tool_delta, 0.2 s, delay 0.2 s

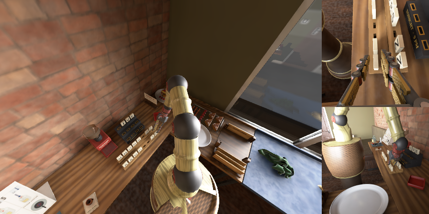R -45 944 512, -41 79 -46, -76 -1 66, 29. Base. Camera 1046, 0 76 65, 100 0 0

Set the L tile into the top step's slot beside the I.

R483500535501500501500 B500500500
